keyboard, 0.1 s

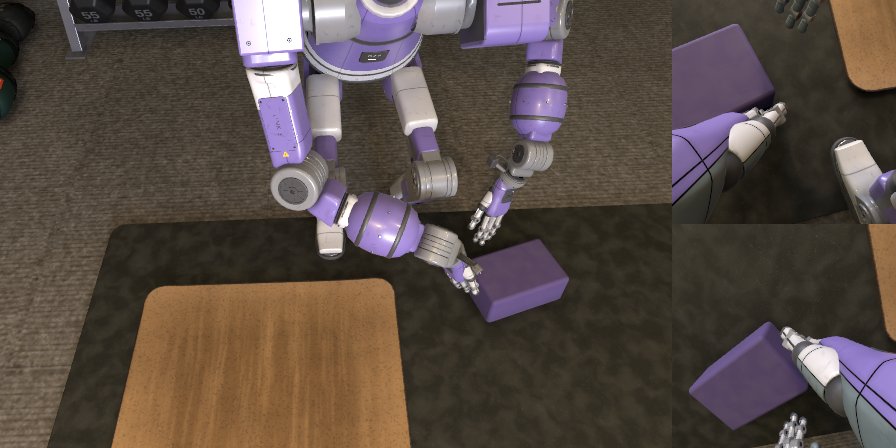R 307 1007 773, 78 25 58, -24 97 -10, 29, tips 56 104 74, 27 142 99, 5 153 102, -18 145 97. L 311 1049 980, -49 61 62, -10 -75 66, 30, tips 56 -104 74, 27 -143 97, 4 -155 100, -17 -145 97. Camera 1233, -2 76 65, 100 2 0

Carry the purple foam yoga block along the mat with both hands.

L> d6 r8 s4 q4 j1
